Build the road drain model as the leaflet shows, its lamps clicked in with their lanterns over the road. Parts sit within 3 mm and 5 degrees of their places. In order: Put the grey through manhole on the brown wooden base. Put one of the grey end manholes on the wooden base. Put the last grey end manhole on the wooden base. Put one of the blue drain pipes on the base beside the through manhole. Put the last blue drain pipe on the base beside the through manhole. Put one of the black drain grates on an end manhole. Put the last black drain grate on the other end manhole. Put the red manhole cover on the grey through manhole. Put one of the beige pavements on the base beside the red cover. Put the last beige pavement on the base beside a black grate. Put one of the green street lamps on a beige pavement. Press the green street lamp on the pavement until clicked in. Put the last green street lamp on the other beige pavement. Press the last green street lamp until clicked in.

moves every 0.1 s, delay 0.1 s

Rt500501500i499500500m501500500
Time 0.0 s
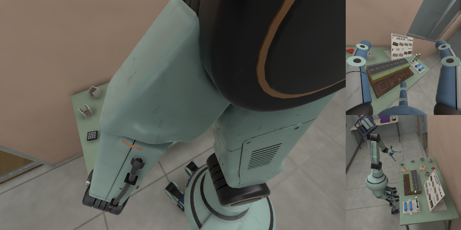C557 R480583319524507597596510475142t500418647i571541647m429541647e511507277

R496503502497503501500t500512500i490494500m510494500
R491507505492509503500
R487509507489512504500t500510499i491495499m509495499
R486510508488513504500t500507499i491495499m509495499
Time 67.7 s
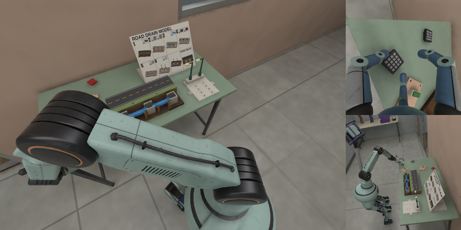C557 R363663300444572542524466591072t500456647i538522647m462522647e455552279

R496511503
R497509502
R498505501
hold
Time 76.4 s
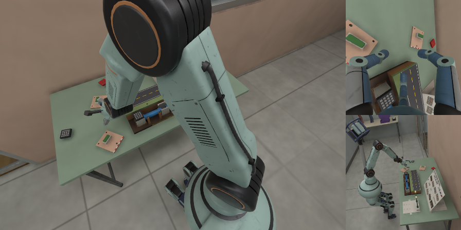C557 R417639349447574541523466591072t500456646i538522647m462522647e496521300

B535534500
B535533500
B533531500
B530529500
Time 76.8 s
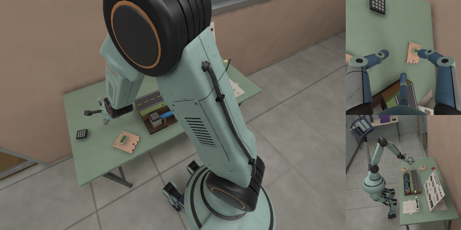C557 R417640349447574542523465591072t500456646i538522647m462522647e496520300

B525524501
B520520501
B514514500
B508508500
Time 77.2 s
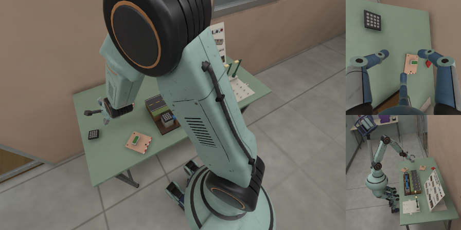C557 R417640349447574542523465591072t500456646i538522647m462522647e495520300

hold
hold
hold
hold
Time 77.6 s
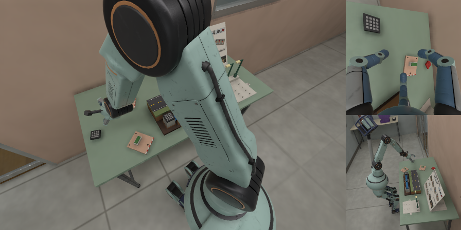C557 R417639349447574542523466591072t500456646i538522647m462522647e493521300

hold
R497505491500493500500
R495510482500486500500
R498512476500482501500
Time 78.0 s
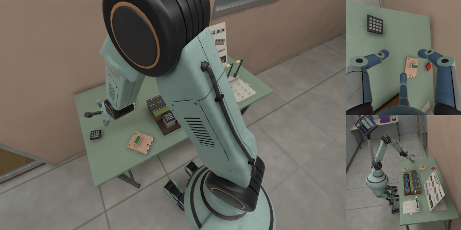C557 R416642346443574536514465593072t500456646i538522647m462522647e492521301

R500511473500481501500
R496511474499481501500
R490512478499481500500
R481511487500481500500
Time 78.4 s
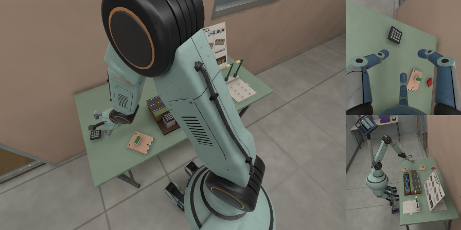C557 R414646335435573521491465593072t500456646i538522647m462522647e491522302

R474510495500481501500
R471509500499481501500
R471508503499481501500
R472509504500481501500
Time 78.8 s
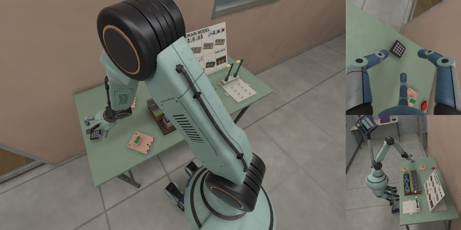C557 R401651333432573499462465586072t500456646i538522647m462522647e484531309

R474512505500482501500
R480516503499487500500
R486517500499492500500
R493511499500496500500
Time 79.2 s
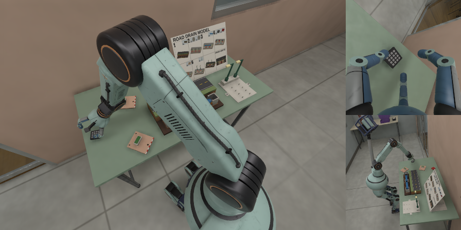C557 R392657333433573485446466577072t500456646i538522647m462522647e478541314

hold
hold
hold
R498504500
R496509500500500501500
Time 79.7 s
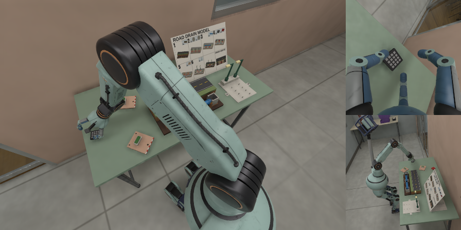C557 R392658333433573485445466576072t500456646i538522647m462522647e477542315

R495512499
R495512499
R495513499
R494513499
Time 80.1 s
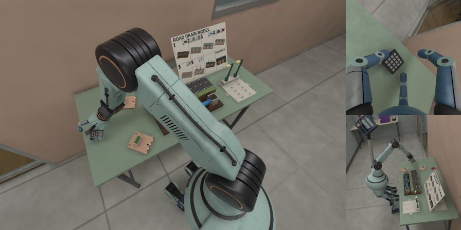C557 R390663333433572484445465576072t500456646i538522647m462522647e474547316

R495511499
R497509499
R498505500
hold
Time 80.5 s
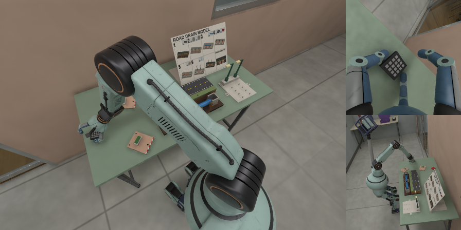C557 R388668332433572484445465576072t500456646i538522647m462522647e472550317

hold
Rt500506500i495497500m505497500
Rt500512500i490494500m510494500
Rt500512500i489494500m511494500
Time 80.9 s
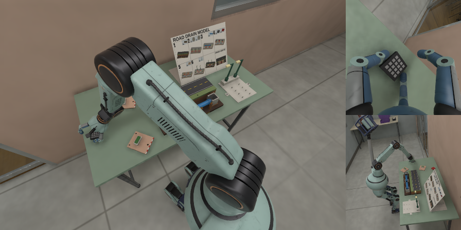C557 R388668333433572485445465576066t500459646i536521647m464521647e472550317

Rt500501500i497499499m503498499
Rt500503498i495497498m506495497
Rt500508497i491495496m511491495
Rt500511497i489494496m512491496
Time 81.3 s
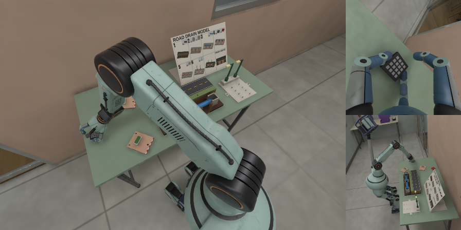C557 R388668333433572485445465576050t500464646i525515645m471519646e472550317

Rt500513497i491495497m512490496
Rm510488497
Rm509486497
Ri499499500m509485496
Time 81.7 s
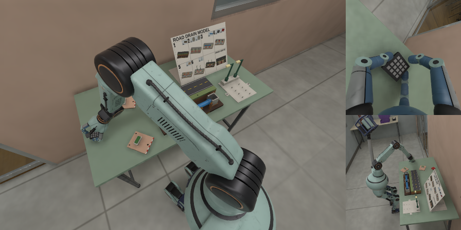C557 R388668333433572485445465576042t500467646i517510642m473521646e472550317

R500498500500501500500
R502488501500502500500
R507477502500503500500
R520472505500506500500
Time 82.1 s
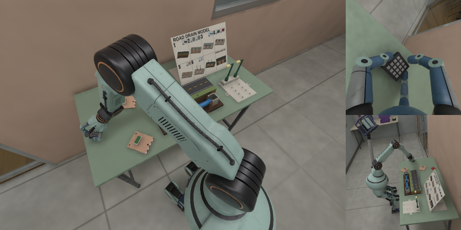C557 R389663333432572486447465578042t500466646i516510642m472520646e474546315

R532472510500508499500m509484495
R540476513500509499500
R544479514499510500500
R546483514499510500500
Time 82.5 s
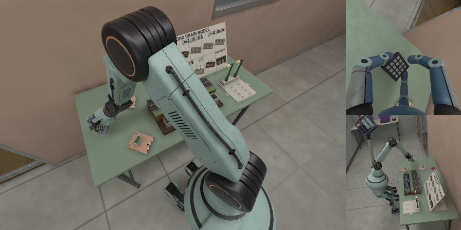C557 R403653338431572495457465583042t500466646i516510642m472519646e482536314

R547485515500510499500
R547487516500511499500
R547488515499511499500
R548489515499510500500
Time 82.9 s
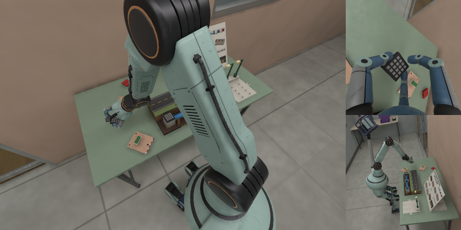C557 R424646345431573505471466589042t500466646i516510642m472519646e495525312

R548489516500510500500
R547490516500510499500
R548491516500511499500m509484495
R548492516500511499500
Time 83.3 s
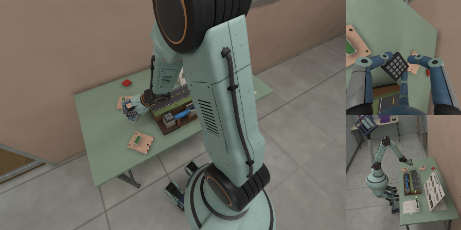C557 R445642353433573515485466593042t500466646i516510642m471519646e506519310

R548493516499510499500
R547494516499510500500
R547494516500511500500
R548494517500511499500
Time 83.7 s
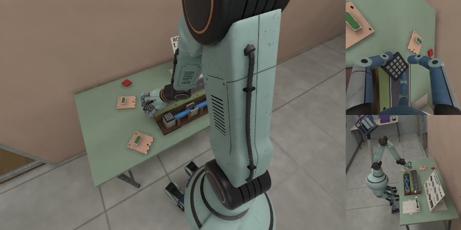C557 R469638361437573526502467594043t500466646i516510642m471518646e517514307

R549494517500511499500
R549495517499510499500
R548496516499510499500
R548497517500511500500
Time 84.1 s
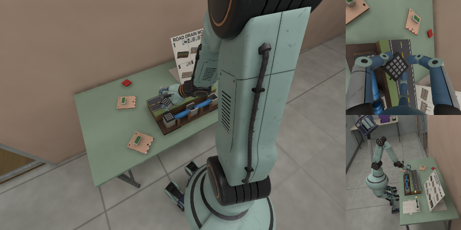C557 R491636368442573535516468593043t500466646i516510642m471518646e524512306

R548497517500511500500
R549498518500511499500
R548498517500511499500
R548500517499511499500
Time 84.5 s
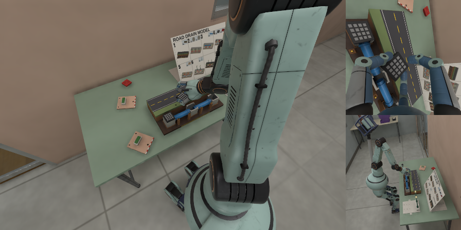C557 R512634376448573544531468590043t500466646i516510642m470518646e530512308

R548501517499510500500m509484495
R548502518500510500500
R548503518500511499500
R547506516500511499500
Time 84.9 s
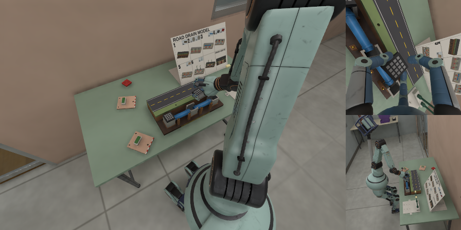C557 R534635384455574551545469584043t500466646i516510642m469518646e538515313

R546509516500511500500
R542515515499510500500
R534520512499509499500
R520523507500506499500
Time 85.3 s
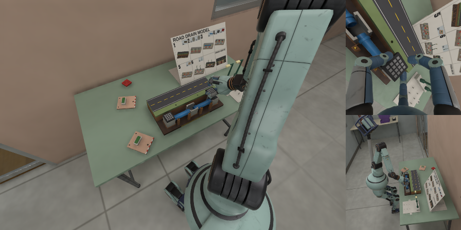C557 R552642390463574556557470577043t500466646i516510642m469518646e547520321

R507521502501503499500
R501512501
R499504500500501500500
hold
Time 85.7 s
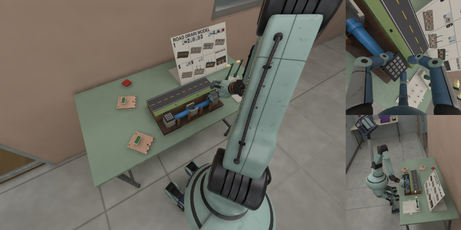C557 R554648391465574557559469575043t500466646i516510642m469517646e550523326

hold
R500500500500500499500
R501502501500499498500m511486495
R501503501501497498500
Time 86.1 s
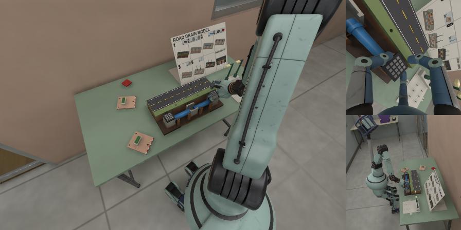C557 R554648391466574557558469575043t500466646i516510642m469517646e549523326

R501504501501497498500
R502504502501497497500
R501504501
R500504500
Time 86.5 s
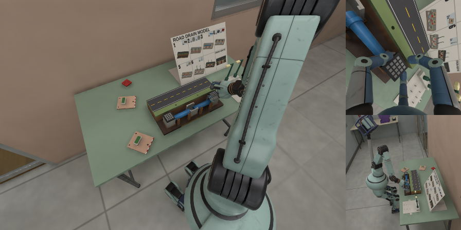C557 R555650392466575557554466577043t500466646i516510642m469518646e550525327

R500504500
R500504500
R500505500
R500505500
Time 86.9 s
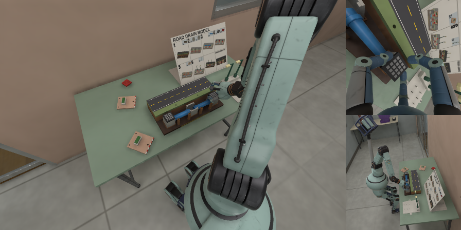C557 R555652392466575557554466577043t500466646i516510642m469518646e551526329

hold
hold
Rt500508498m510491497
Rt500503499m503496499
Rt500499500i501501500m499500500
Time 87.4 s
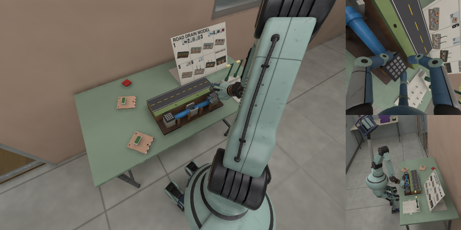C557 R555652392466575557554466577043t500466646i516510642m470519647e551526329

Rt500496500i503502500m497501500
Rt500495500i505503500m495501500
Rt500492500i514508503m493502500
Rt500496500i514508504m496501500
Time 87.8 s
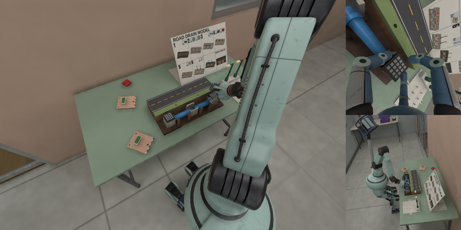C557 R555653392466575557554466577052t500461646i520512642m466520647e551527329

Ri512507503m499500500
Ri507504502
Ri504502501
Rm501500500
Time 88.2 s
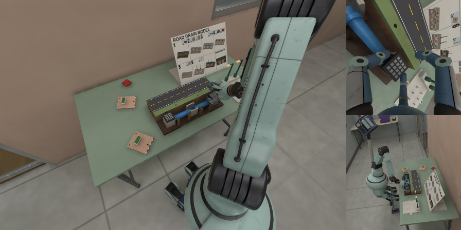C557 R555653392466575557554466577067t500458646i534520646m463521647e551526329

hold
hold
R499488500
R496476501501500498500
R482475504505500494500
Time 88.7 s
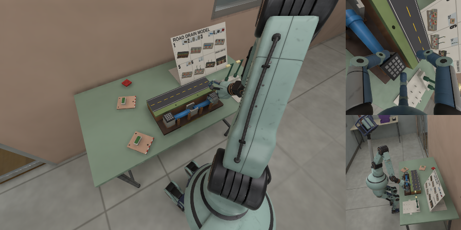C557 R554647392467575558553465577067t500458646i535520647m464521647e548523325

R466479509508499490500t500498500i503502500m498501500
R457486512509498488500
R453491513508497488500
R452495513506496489500
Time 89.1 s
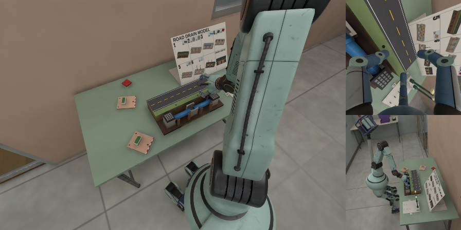C557 R537640397477572566544447573071t500457646i537522646m463522647e534518319

R451496514505495490500
R451497515504495490500
R451498515502496491500
R451500515501497493500
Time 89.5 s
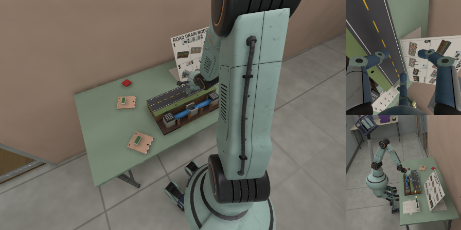C557 R515639403483571568530438572071t500456646i538522646m462522647e523518318

R451501515501497494500
R451501515500497495500
R451501515498497497500
R451502515497497499500
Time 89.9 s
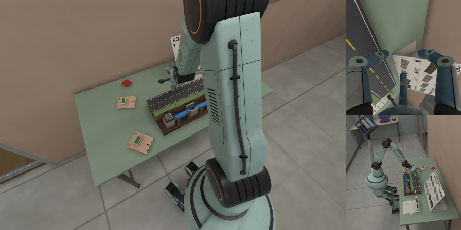C557 R493640410486573567522436574071t500456646i538522646m462522647e514522320

R452502515497497501500
R452503515497497503500
R451503516496497505500
R452503516496497507500
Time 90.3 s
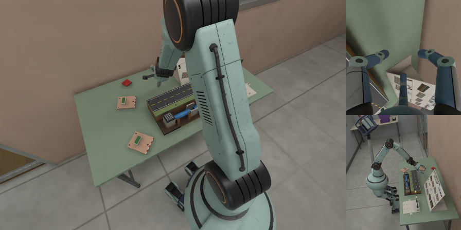C557 R471641416480576562521441578071t500456646i538522646m462522647e506528324

R451504516496497508500
R451505516495497508500
R450505516495497508500
R450505516496497508500
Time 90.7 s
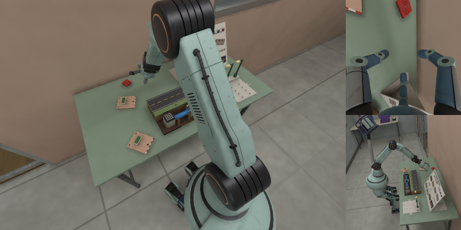C557 R450644422469577555524450583071t500456646i538522646m462522647e500537330

R449507517496496509500
R451509517496495511500
R453511517497495512500
R459514516498495512500
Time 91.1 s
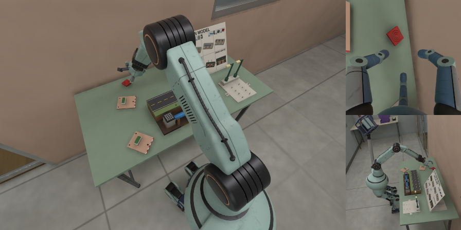C557 R428648428455575548525459588071t500456646i538522646m462522647e493550337

R465518515498496512500
R476520513499497509500
R488519509
R496511505500500502500
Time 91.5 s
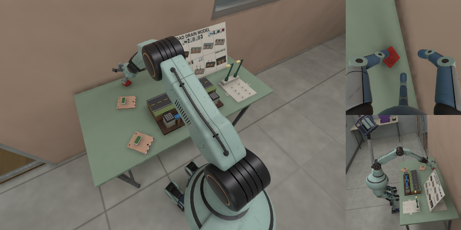C557 R417656433444570544525464590071t500456646i538522646m462522647e490564342

hold
hold
hold
hold
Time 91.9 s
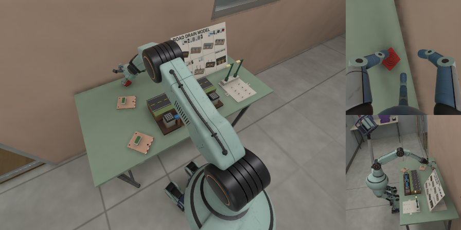C557 R416657433443570544526464590071t500456646i538522646m462522647e489566343

hold
R501501500
hold
R501500501
hold
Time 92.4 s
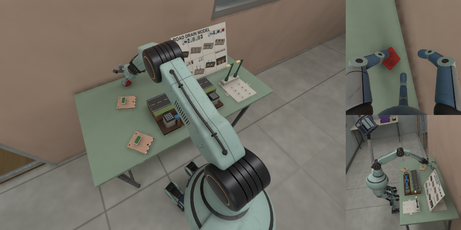C557 R417657433443570544526464590071t500456646i538522646m462522647e490566343

hold
hold
R498505499
R496510499
R495514499500499499500
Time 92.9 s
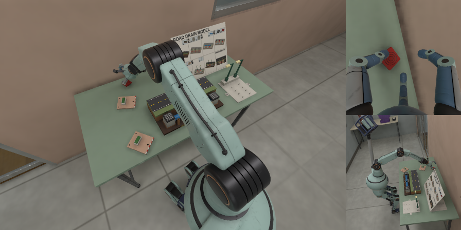C557 R417658433443570544526464590071t500456646i538522646m462522647e489566343

R494514500
R494514502
R495513503
R496512503
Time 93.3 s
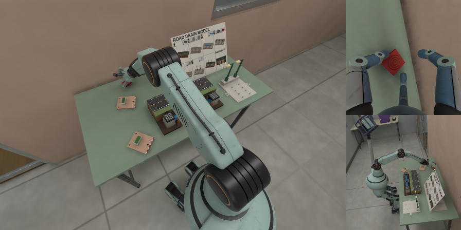C557 R414664434444570544524464590071t500456646i538522646m462522647e488572344

R496509503
hold
hold
Rt500499501
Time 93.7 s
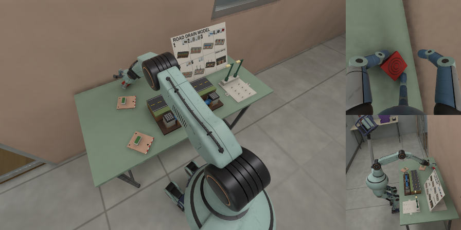C557 R413668434443570543524464590071t500457646i538522646m462522647e487576345

hold
Rt500511501i490494500m510494500
Rt500512500
R499501501500500500500t500511500i490494500m510494500
Rt500500499i496497500m500500499
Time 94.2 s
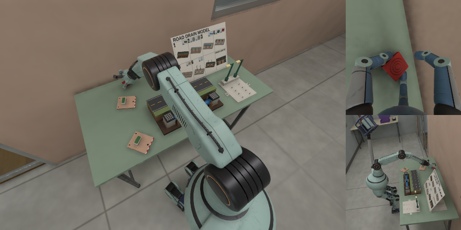C557 R413668434444570543524464590055t500465647i530517647m468519647e487576345

Rt500503499m503497499
Rt500508498i494497498m508493497
Rt500513497i489494496m514490496
Rt500513496i488494495m516489494
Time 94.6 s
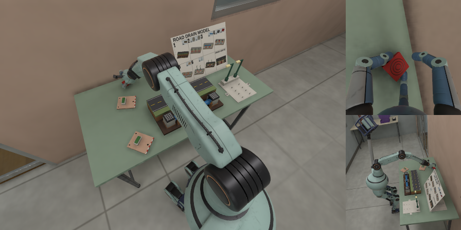C557 R413668435443570543524464590047t500467647i522513645m470520647e487577345

Ri493496497m514487495
Rm511485495
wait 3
Rm510483495
hold
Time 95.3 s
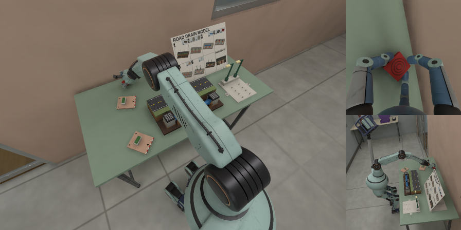C557 R413668435443570543524464590041t500468646i515509642m473522646e487577345

hold
R499486499
R499472499
R499460499m509483495
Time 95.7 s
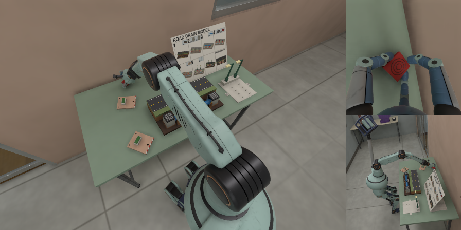C557 R413666434443570543524464590041t500467647i515509642m472521646e487575345

R496456497499502500500
R485459489499503500500
R476466479500504500500
R478477466500505500500
